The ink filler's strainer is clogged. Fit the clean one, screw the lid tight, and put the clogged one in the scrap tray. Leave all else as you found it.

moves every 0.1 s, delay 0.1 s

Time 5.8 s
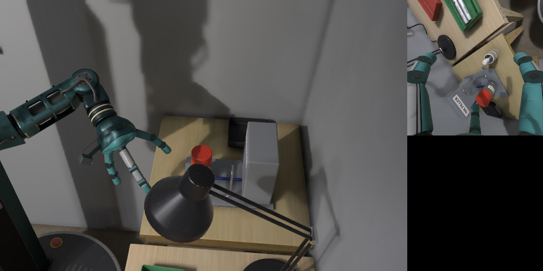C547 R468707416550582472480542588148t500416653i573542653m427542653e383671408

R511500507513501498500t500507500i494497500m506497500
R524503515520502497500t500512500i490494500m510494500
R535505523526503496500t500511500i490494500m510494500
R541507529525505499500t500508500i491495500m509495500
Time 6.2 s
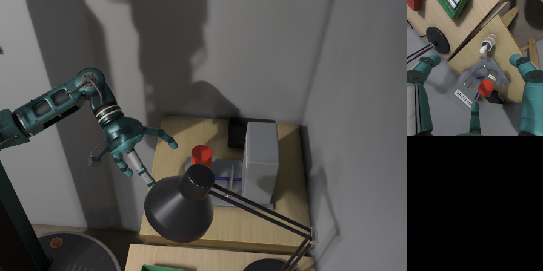C547 R478708423553584495484516598129t500427653i563536653m437536653e387671412

R544509533522506504500t500505500i491495500m509495500
R545508535518508512500t500505500i491495500m509495500
R544506534514510519500t500506500i491495500m509495500
R537500529510511523500t500507500i491495500m509495500
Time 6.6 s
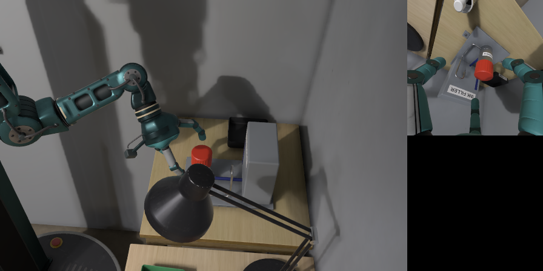C547 R497712438540591514497486599108t500434653i553530653m447530653e414667423

R527495522507510525500t500508500i490494500m510494500
R519493517506508524500t500508500i491495500m509495500
R511495511505507519500t500508500i496498500m504498500
R505498505503505513500t500508500i497498500m503498500
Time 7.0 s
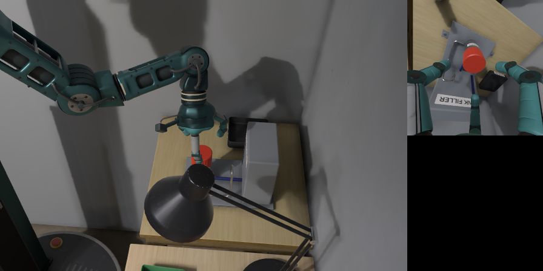C547 R506710447509598519517479596086t500444653i543525653m457525653e441652431

R501500501502502506500t500508500
Rt500503500i491495499m509495499
R499500500500500500500i499500500m501500500
Rt500502500
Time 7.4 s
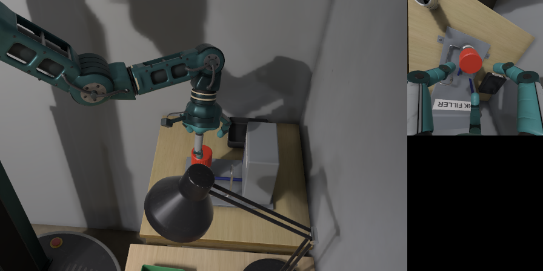C547 R506710447504598521520479596075t500451653i538522652m462522652e444649431

R500500500
R500502500t500504500i497498500m503498500
R499507499t500505500
R499513499t500506499i493496499m507496499
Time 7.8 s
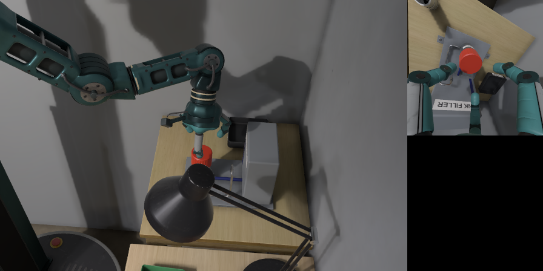C547 R506711447505598521520479596074t500454653i539522653m461522653e444649431

R498520500t500501500i499499500m501499500
R499524500t500501500
R499526500
R500524500
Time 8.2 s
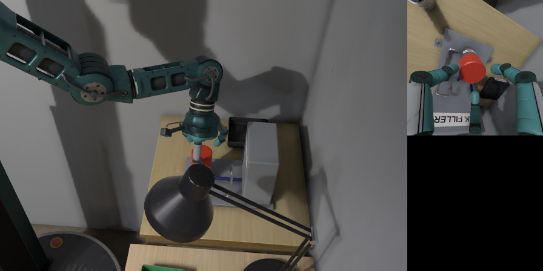C547 R505722447504598521520479596068t500457653i536521653m464521653e445649431

R500519500
R500512500500500500500
R500505500
R500501500
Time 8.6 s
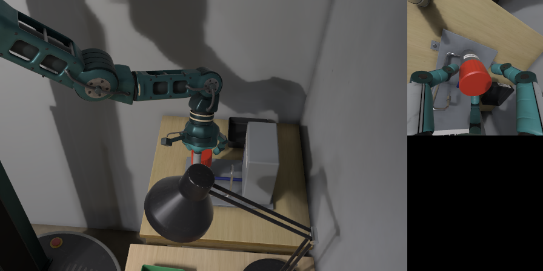C547 R505728447504598521520479596068t500457653i536521653m464521653e447647432

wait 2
Rt500504500i496498500m504498500
Rt500505500i495497500m505497500
R500500500500499500500t500505500
Rt500506500i495497500m505497500
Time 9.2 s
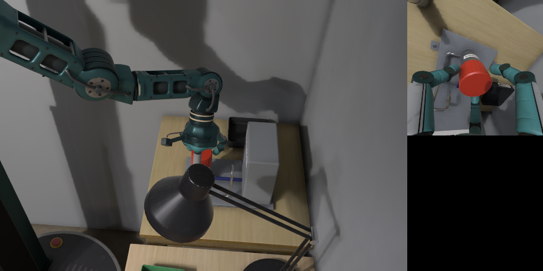C547 R505728447504598521520479596060t500461653i533519653m467519653e447647432

R500500500500498500500t500501500i495497500m505497500
R500500500500495500500i495497500m502499500
R500499500500487500500t500508498i492495497m509495497
R500499500500478500500t500523492i476486489m524486489
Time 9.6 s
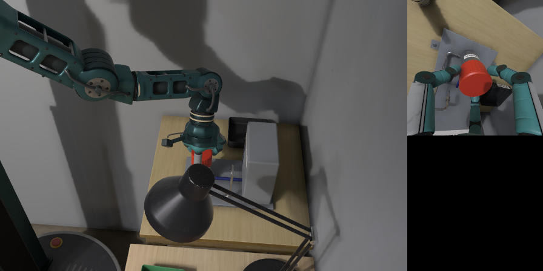C547 R505728447503598521513479597056t500462653i530517653m469518653e446648432

R501499500500466500500t500534485i464479477m538478477
R502497501500456500500t500537483i461477474m541476473
R502497501500451499500t500536483
R502497501501450499500
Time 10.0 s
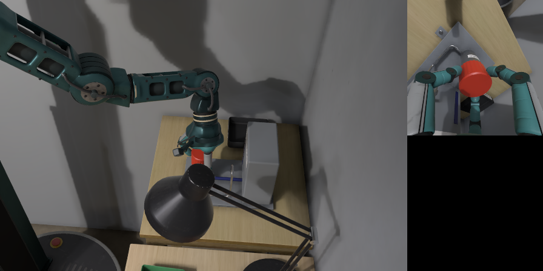C547 R505728447491598519461479590051t500464652i528516652m471517652e442651431

R501497502501451500500
R501497502501452500500
R501497502501452500500
R500497502501453500500
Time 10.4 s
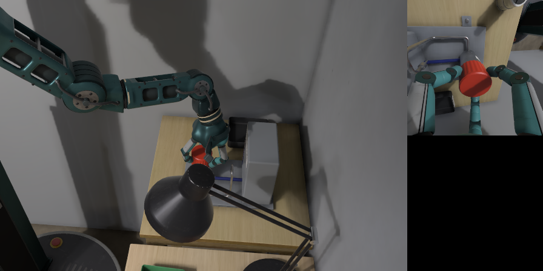C547 R505728447480598508411479540051t500465652i528516652m471517652e438654429

R500497502501462500500
R500497502501473500500
R500497501501486500500
R500497501
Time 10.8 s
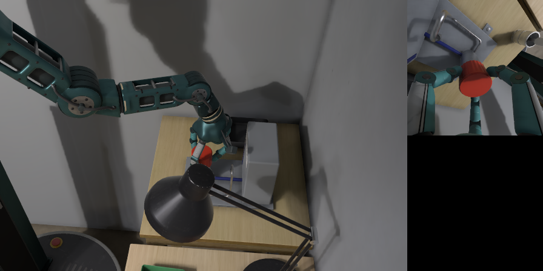C547 R505728447480598498403480491051t500465652i528516652m471517652e437656428

R500497501500499500500
hold
hold
R500498501500501501500t500527489i469482483m532480482
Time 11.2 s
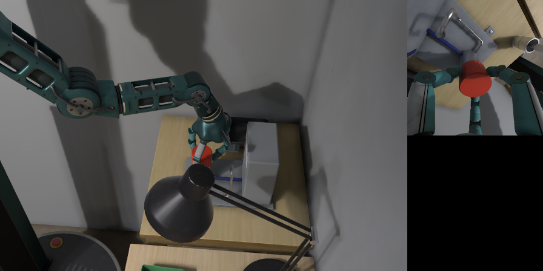C547 R505728447480598497403480489051t500465652i528516652m471517652e437656427

R500499501t500510497i489493496m512493496
R500499501500502501500t500499500i500500501m500500501
R500499501500504501500t500499500i501500500m499500500
R500500501500512501500t500499500i501501500m499501500
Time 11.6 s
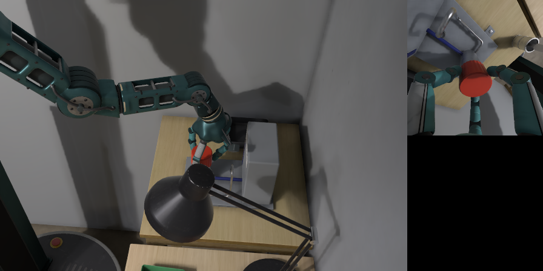C547 R505727447480598497403480490055t500463652i530517653m469518653e438655428

R499501500500522500500t500498500i501500499m499501499
R498501499500535500500t500495500i505503499m495503499
R498501499500545501500t500496500i506503499m495503499
R499500499500548501500t500498500m496502500
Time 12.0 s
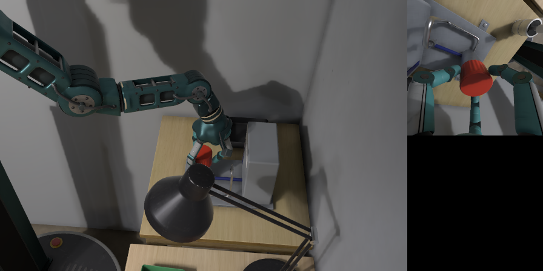C547 R505727447480598504404480521060t500460652i532519652m467519652e438655429

R499500499500549500500i502501500
R500500499500549500500
R499500500500549500500
R499499500500549500500
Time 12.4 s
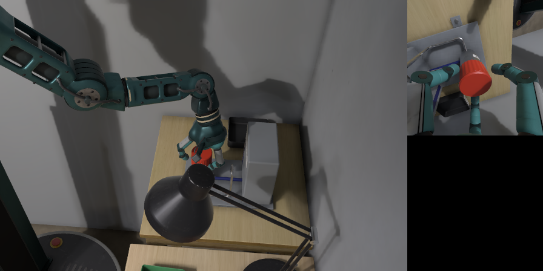C547 R505728447490598518452479585068t500458652i537521652m464521652e442651431

R499500500500549500500
R500500500500549500500
R499500500500549501500
R500499500500548501500
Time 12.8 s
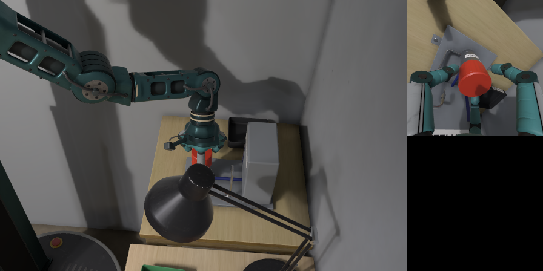C547 R505727447505598520522479595068t500458652i537521652m464521652e447646432

R500500500500548500500
R499500500500549500500
R499499500500549500500
R499499500500549500500
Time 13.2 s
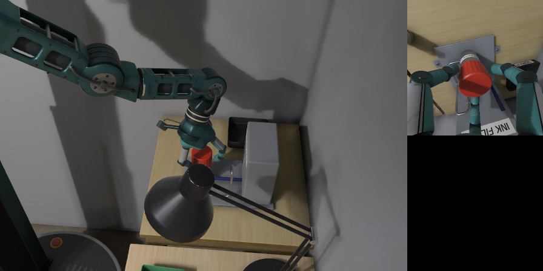C547 R505728447516598513575479562068t500458652i537521652m464521652e450643432

R500500501501549500500
R501500500501549500500
R501500500500548500500
R500500500500548500500
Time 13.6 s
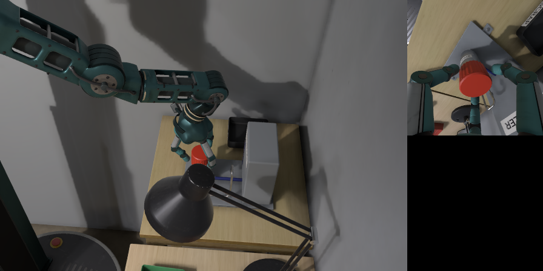C547 R505727447521598497597479485068t500458652i537521652m464521652e450644430

R500500500500549500500
R500500500500549500500
R500500500501547500500
R500500500501538500500
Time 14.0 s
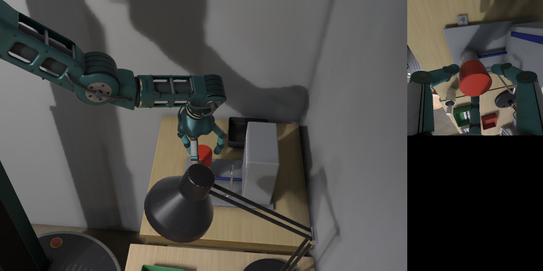C547 R505727447513598484562479424068t500458652i537521652m464521652e447648427

R500500500500527500500
R500500500500515500500
hold
hold
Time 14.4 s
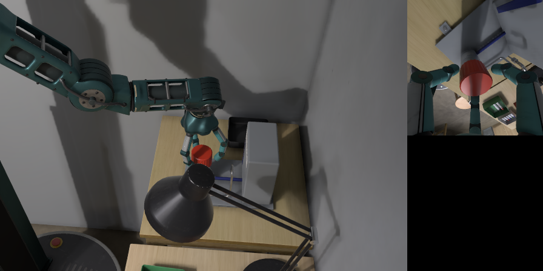C547 R505727447507598481532479408068t500458652i537521652m464521652e445650427

hold
Rt500505500i496498500m504498500
hold
R500500500500499500500t500505500i496498500m504498500
Rt500505500i496498500m504498500
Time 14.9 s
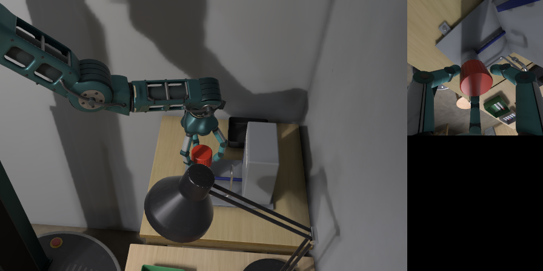C547 R505727447507598481532479408061t500462652i534520652m466520652e445650427

R501500500500499500500t500499500i496498500m504498500
Ri496498500m504498500
R500500499500498500500t500506498i494496498m507496498
R500500500500494500500t500521493i478487490m523487490
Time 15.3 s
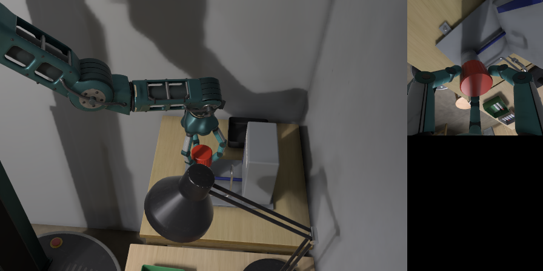C547 R505727447507598481534479408056t500462652i531518652m469518653e445650427

R500499500500487500500t500532487i464479479m536479479
R500498500500478500500t500535484i460477475m540477474
R499498499500466499500
R499497499499456499500
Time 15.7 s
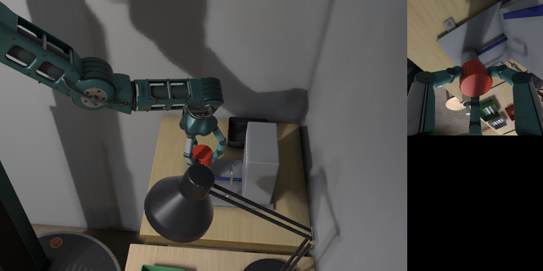C547 R505728447511598483551480416051t500465652i529517651m471517652e446648427

R499497499499452500500
R500497499499452500500
R500497499500452499500
R500497499500452499500
